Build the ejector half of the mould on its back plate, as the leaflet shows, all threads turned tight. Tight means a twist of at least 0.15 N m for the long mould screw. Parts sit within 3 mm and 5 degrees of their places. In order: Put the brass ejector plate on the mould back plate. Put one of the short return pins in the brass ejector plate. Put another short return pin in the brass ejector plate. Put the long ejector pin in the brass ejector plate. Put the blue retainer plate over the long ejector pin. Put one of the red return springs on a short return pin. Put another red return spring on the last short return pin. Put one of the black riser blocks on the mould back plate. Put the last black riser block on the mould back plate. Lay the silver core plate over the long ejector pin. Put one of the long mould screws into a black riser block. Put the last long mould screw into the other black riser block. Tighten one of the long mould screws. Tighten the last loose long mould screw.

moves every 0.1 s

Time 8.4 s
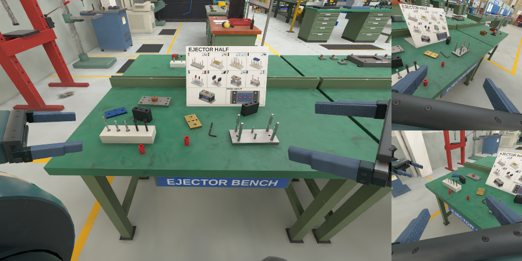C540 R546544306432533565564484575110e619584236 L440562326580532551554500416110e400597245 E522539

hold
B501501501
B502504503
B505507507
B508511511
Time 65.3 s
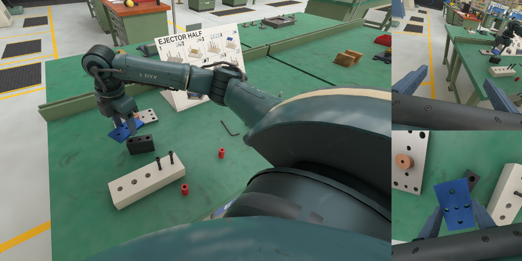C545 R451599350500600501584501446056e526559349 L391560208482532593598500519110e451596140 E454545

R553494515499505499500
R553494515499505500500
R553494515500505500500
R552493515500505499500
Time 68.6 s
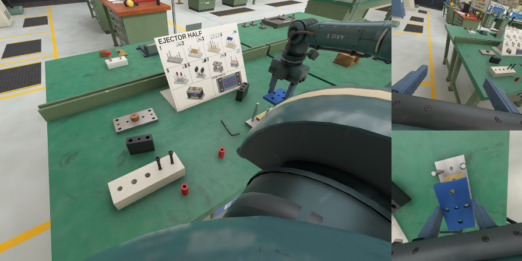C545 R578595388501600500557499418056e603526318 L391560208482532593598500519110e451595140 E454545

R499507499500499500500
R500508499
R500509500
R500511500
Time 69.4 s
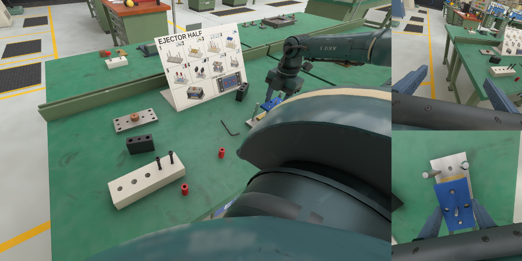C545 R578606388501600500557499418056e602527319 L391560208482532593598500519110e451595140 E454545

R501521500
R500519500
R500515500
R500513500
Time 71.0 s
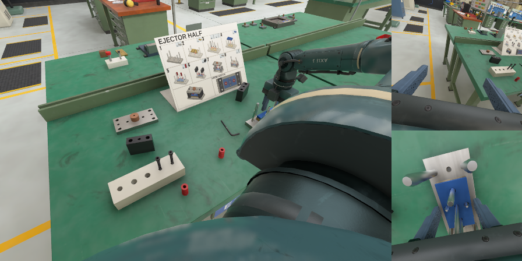C545 R578615388501600500557500418064e601530322 L391560208482532593598500519110e451596140 E454545

R496462497501496501500
R491456495502492502472
R486462493503487503500
R482474491503484503500
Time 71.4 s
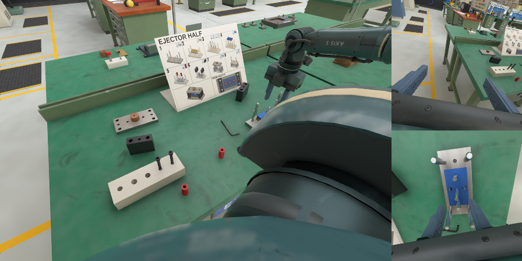C545 R574598386497600504569505427042e604526316 L391560208482532593598500519110e451596141 E454545

R481484490503483503500
R481490490503483504500
R480494490503482504500e505501492
R480497489503482504500e505502492
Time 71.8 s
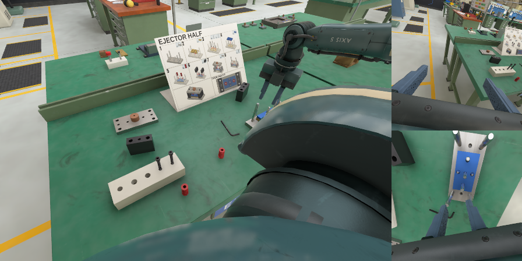C545 R566594381491599507585511448036e607525312 L391560208482532593598500519110e451596140 E454545

R480499489504482504500
R481500489503483504500
R481500489503483504500
R481501489504482503500
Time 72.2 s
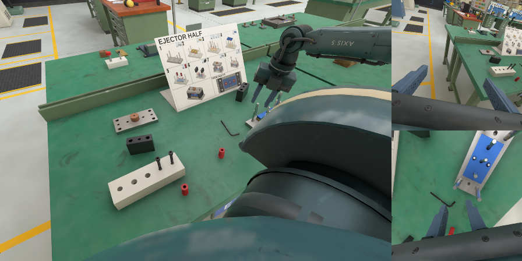C545 R557594376483598509594519473036e608525309 L391560208482532593598500519110e451596140 E454545

R481501489504482503500
R481500489503483504500
R481500488503483504500
R482501488504482504500
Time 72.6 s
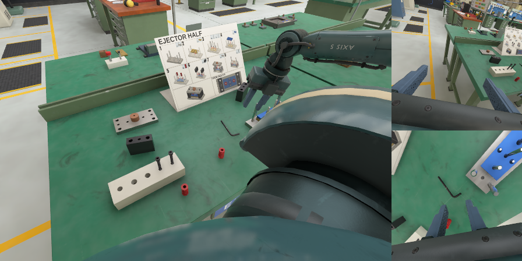C545 R549594371476597509597524500036e609525308 L391560208482532593598500519110e451596140 E454545

R482501488504482504500
R482500487503483503500
R482500487503483503500
R483501487504482504500e502505498
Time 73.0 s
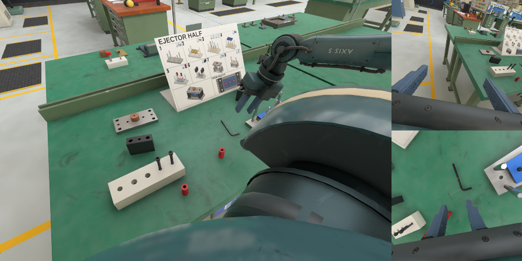C545 R541594366469595507592528527036e609526307 L391560208482532593598500519110e451596140 E454545

R483501486504482504500e502506498
R483500486503483504500e501505500
R483500486503483504500
R483500486504482504500
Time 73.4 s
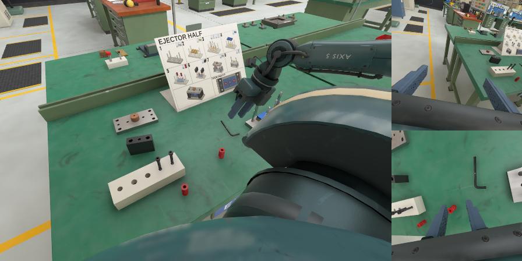C545 R535594361463593503582531549036e610528307 L391560208482532593598500519110e451596140 E454545

R484501485504482503500
R484500485503483503500
R484500486503483504500
R484500485504482504500
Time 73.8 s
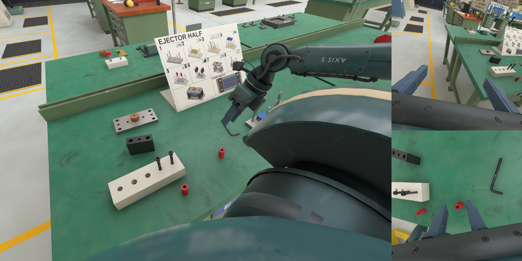C545 R527594353457590497562531572036e609529308 L391560208482532593598500519110e451596140 E454545

R484500485504482504500
R485500484503483503500
R485501484503483503500
R485501484504482504500
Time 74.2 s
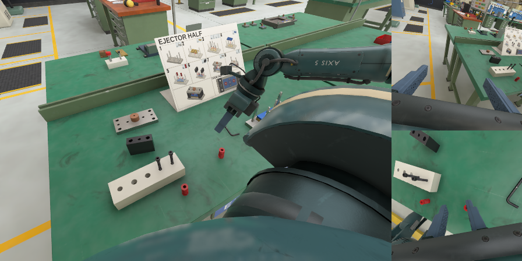C545 R520595346455589490539529587036e608530311 L391560208482532593598500519110e451596140 E454545

R486500484504482504500
R486500483503483504500
R486500483503483504500
R486500483504483503500e495508509
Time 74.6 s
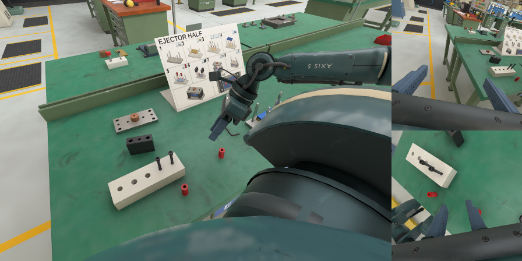C545 R514595339453587483513526596036e607532314 L391560208482532593598500519110e451596140 E454545

R487500483504482503500
R487501483503482504500
R487501482503483504500
R488500482504483503500
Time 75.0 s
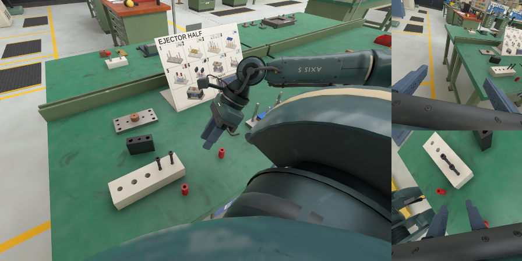C545 R509595331454586475486520597036e604534318 L391560208482532593598500519110e451596140 E454545

R488500482504482503500
R488501482503482504500
R488501482503483504500
R488500482504483504500
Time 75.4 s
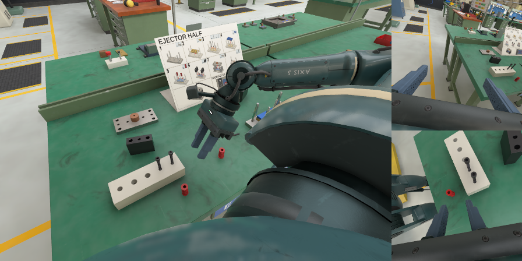C545 R504595324457585468460514590036e601536323 L391560208482532593598500519110e451596140 E454545

R489500482504482503500
R489501482503482503500
R489504482503483504500
R489507482504483504500
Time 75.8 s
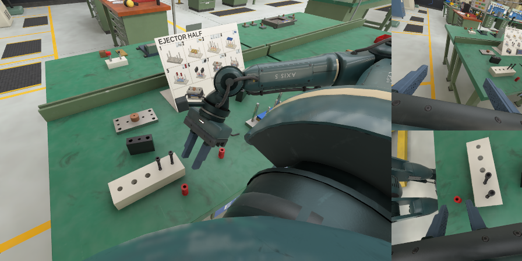C545 R499596316462585462437506577036e595538329 L391560208482532593598500519110e451596140 E454545

R489513482504483503500
R490519484503484503500
R493526489502488503500
R496529494501493502500
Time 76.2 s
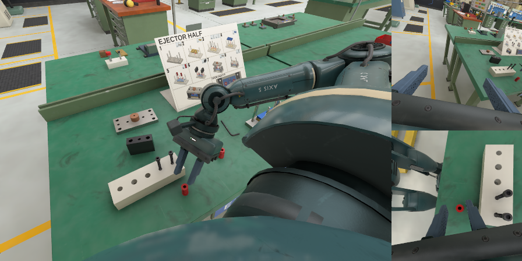C545 R495605310467585458422500562036e588542336 L391560208482532593598500519110e451596140 E454545

R498523497
R499514499
R501507500
R501502501501500500500
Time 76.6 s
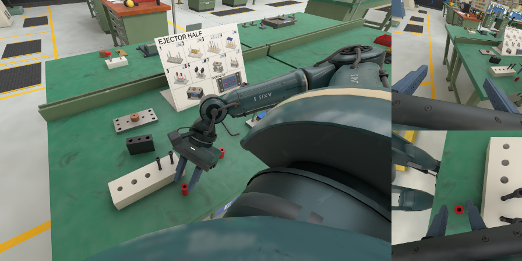C545 R495611309467585458421500561036e586544337 L391560208482532593598500519110e451596140 E454545

R500500501
hold
R500501500
R500508501
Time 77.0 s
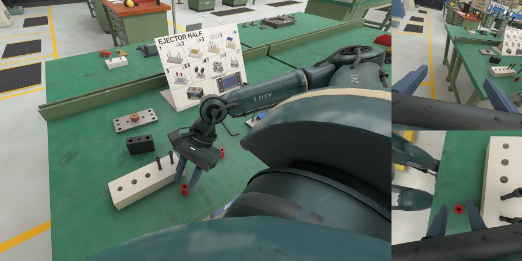C545 R494612310467585459421499561036e586544337 L391560208482532593598500519110e451596140 E454545

R500515502499500499500
R500516502
R500514501500500500474
R500510500
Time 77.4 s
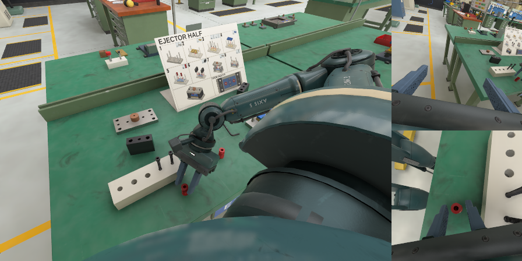C545 R494618310468585458421501561030e584546338 L391560208482532593598500519110e451596140 E454545

R500506500
hold
hold
hold
hold
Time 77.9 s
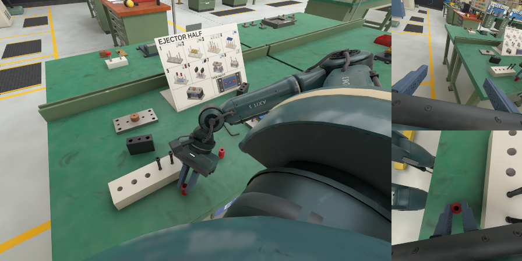C545 R494619310468585458421500561018e584547339 L391560208482532593598500519110e451596140 E454545

R501488501500501499500
R504476504500503499500
R513472513500509500500
R523476522500515501500
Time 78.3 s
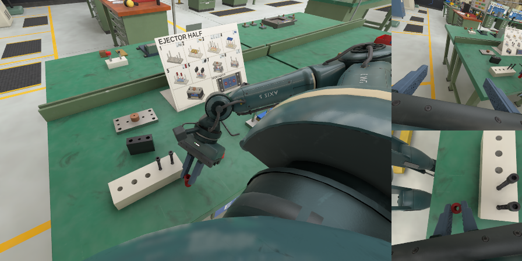C545 R498610314464585461427501569018e589543335 L391560208482532593598500519110e451596140 E454545

R528482527500518500500
R529488528500519500500e533483464
R529491529500519500500
R529491529500519500500
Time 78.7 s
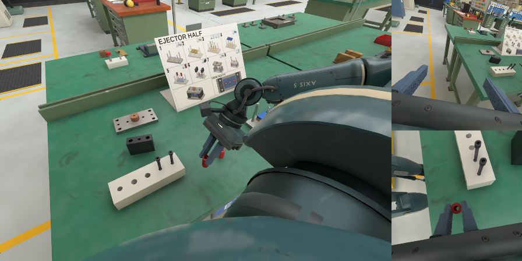C545 R511604326455585473449500586018e603534320 L391560208482532593598500519110e451596140 E454545

R530491529500519500500
R530491529500519500500
R530491529501519500500
R530491529501519500500
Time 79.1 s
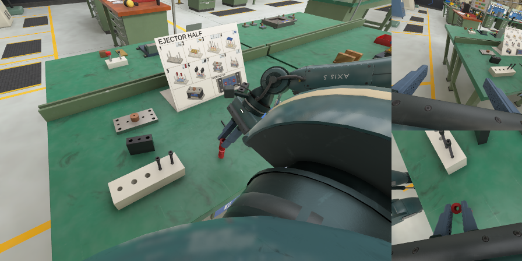C545 R524600339449585487476500597018e610529306 L391560208482532593598500519110e451596140 E454545

R530491529500518500500e508496477
R530491529500518500500e507498479
R531491529500519500500e505497481
R531491529500519500500e505496482
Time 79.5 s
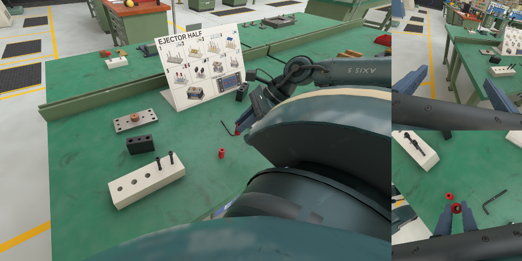C545 R538596352447585502504500600018e614527296 L391560208482532593598500519110e451595140 E454545

R531491529500519500500e503495486
R532491529500519500500e502496489
R532491529500519499500e501496492
R531491529500519499500e501496494
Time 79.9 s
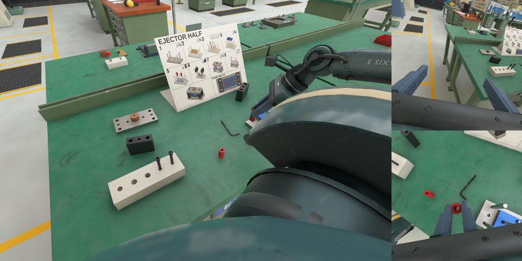C545 R551592364450585516532501595018e614525291 L391560208482532593598500519110e451596140 E454545

R532491529501519500500
R533490529501519500500
R533490529500518500500
R532491529500518500500
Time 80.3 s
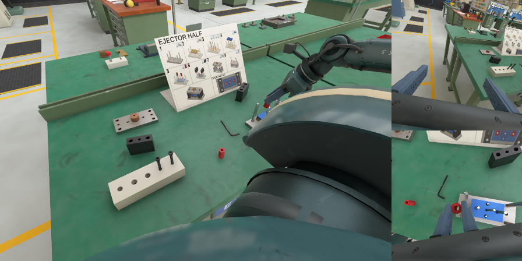C545 R566588377456585530557501582018e614524290 L391560208482532593598500519110e451596141 E454545

R532491529500519500500
R533491528501519500500
R533493528501519499500e498498506
R532497527500518499500
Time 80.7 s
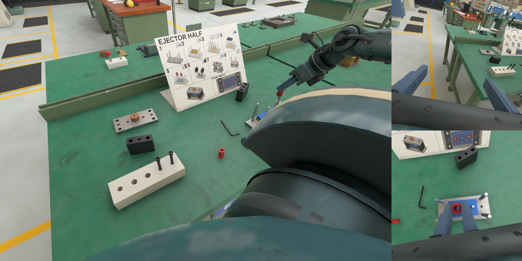C545 R580585389466585541578500563018e613522293 L391560208482532593598500519110e451596141 E454545

R523510520500513500500
R514523512500508500500
R506523505500504500500
R502515501
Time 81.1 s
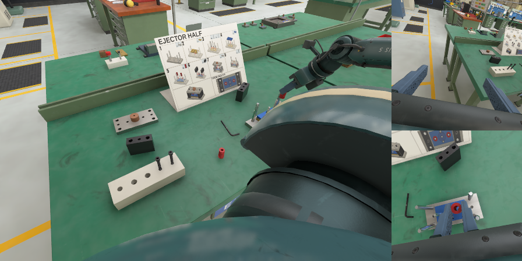C545 R585593394471585544584501554018e612523297 L391560208482532593598500519110e451596140 E454545

hold
hold
hold
R499504499500501499500
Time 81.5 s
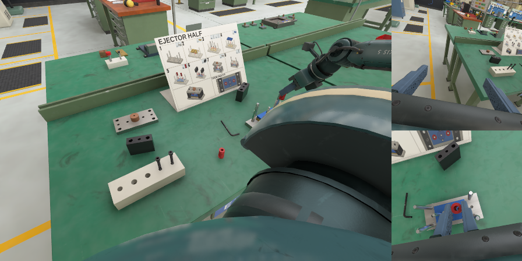C545 R585593394471585545584500554018e612523297 L391560208482532593598500519110e451596140 E454545

R499508499501501499500
R499509499
R499509500
R499511500
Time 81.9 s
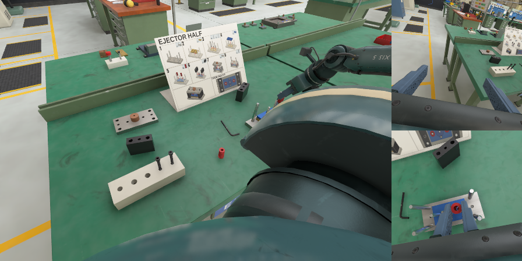C545 R584598393472584545584499554018e612524298 L391560208482532593598500519110e451596140 E454545

R500515500
R501518500
R500520500
R500519500
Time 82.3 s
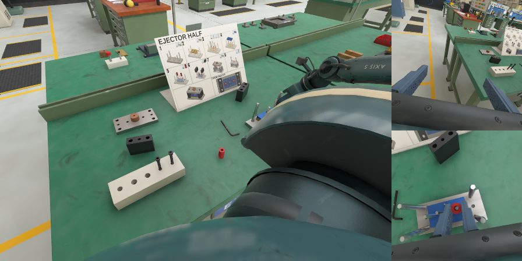C545 R584606393472584545584499554018e612526300 L391560208482532593598500519110e451596140 E454545

R500516499
R500511499
R500507500
R500504500
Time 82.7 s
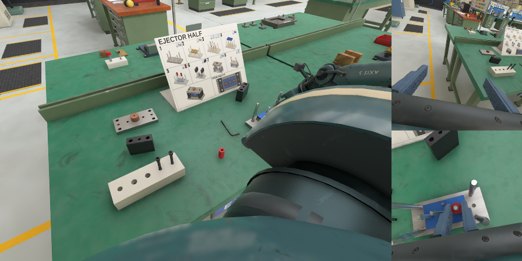C545 R585610393472584546584499554018e612527302 L391560208482532593598500519110e451596141 E454545

hold
hold
R500502500499500500510
R500502500499500500507
R500502500
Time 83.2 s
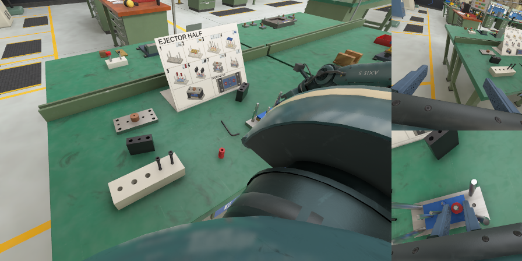C545 R584610393472585545584500554028e612528302 L391560208482532593598500519110e451596140 E454545

hold
R500493500
R500481500
R500467500
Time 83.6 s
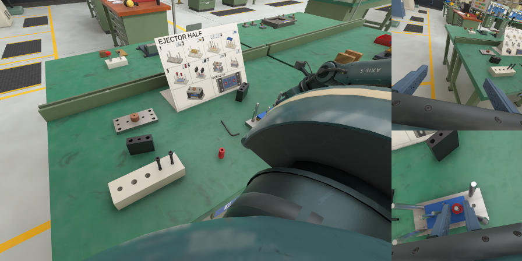C545 R584607393472585545584500554025e612526301 L391560208482532593598500519110e451596140 E454545

R500456499e502488487
R494456495500496499500e503491484
R483467487500490500500
R475483481500486500511
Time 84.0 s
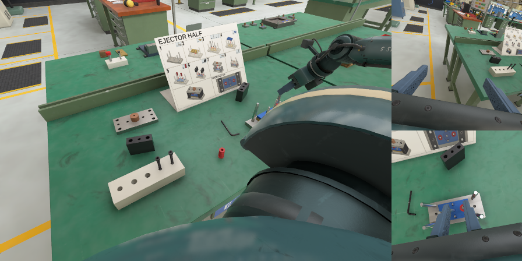C545 R581589391469585543581499559025e613522295 L391560208482532593598500519110e451596140 E454545

R470497477500484500500
R468505475500482500500
R468508475499482501500
R469508475499482501500
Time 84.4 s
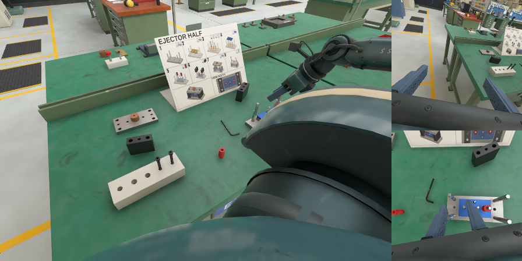C545 R568590380459585534563499578036e614522292 L391560208482532593598500519110e451595140 E454545

R468508475500482500500
R468508474500482500500
R469508474499482500500e501506502
R469508474499482500500e501508504
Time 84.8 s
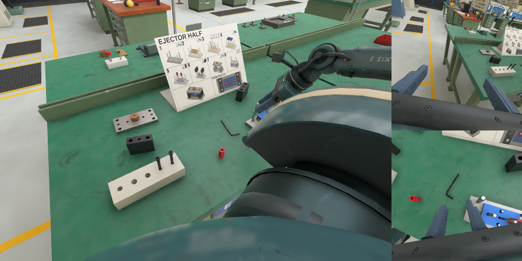C545 R555593369452585522540499592036e614524292 L391560208482532593598500519110e451596140 E454545

R469508475500482500500
R469508474500482500500
R470507474499482501500
R470507474499482501500
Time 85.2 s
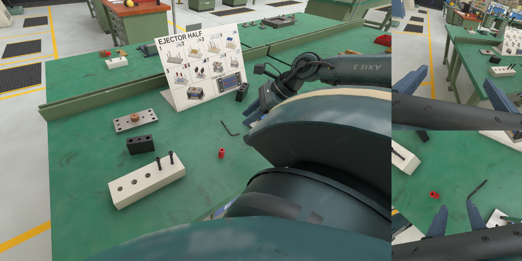C545 R541597358448585508514500599036e614526296 L391560208482532593598500519110e451596140 E454545

R470507475500482500500
R470510474500482500500
R471513474500483500500
R476519479499486500500
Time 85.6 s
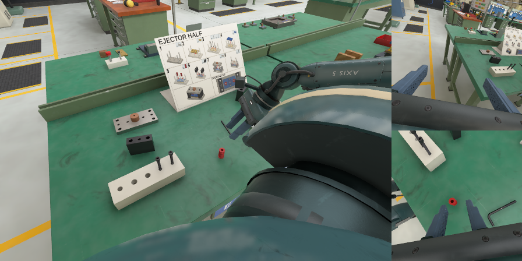C545 R528601347448585494487500599036e611528303 L391560208482532593598500519110e451596140 E454545

R486525488499491500500e493510519
R494524495500496500500
R498517498
R500509500
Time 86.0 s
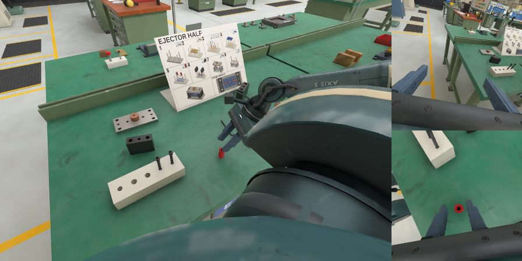C545 R524610343448585489479500598036e609530310 L391560208482532593598500519110e451595140 E454545

R501504500
hold
hold
hold
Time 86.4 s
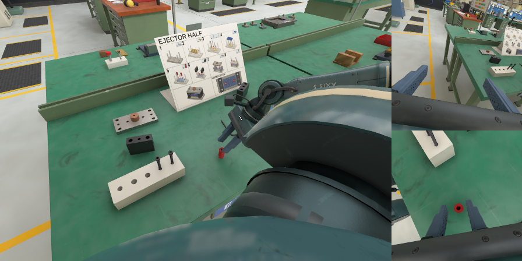C545 R524611343448585489479500598036e609530310 L391560208482532593598500519110e451595140 E454545

R500508501
R499515501
R499516501
R500513500500500500473
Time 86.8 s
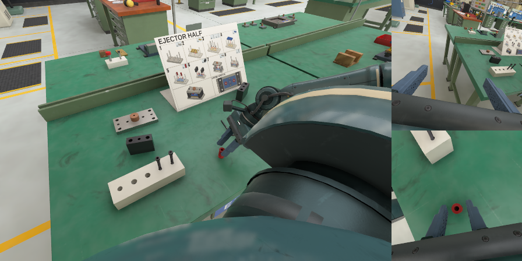C545 R524617343448585489479500598036e607531313 L391560208482532593598500519110e451595140 E454545

R501510500
R501507500
hold
hold
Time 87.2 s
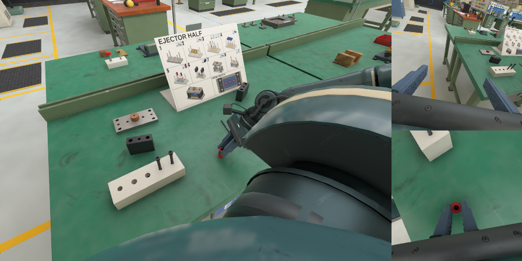C545 R524619343448585489479500598018e607532314 L391560208482532593598500519110e451595140 E454545

R500501500
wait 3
R500488500500501499500
R502475502500503499500
R506468506500508500500
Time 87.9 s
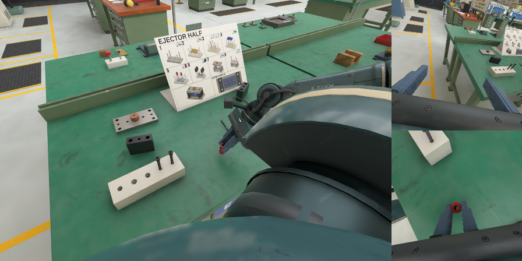C545 R525612344449585491482500598018e608530311 L391560208482532593598500519110e451595140 E454545

R510469510500514501500
R512476513500517501500e509493477
R513483514500518500500e507495481
R513489515500519500500
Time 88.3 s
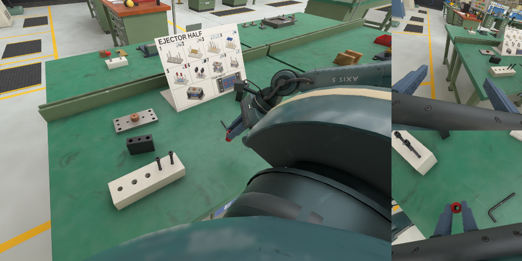C545 R530603350448585504508500600018e612527302 L391560208482532593598500519110e451596140 E454545

R514492514500519500500
R514494513500518500500
R514494514500518500500
R514494514500518500500
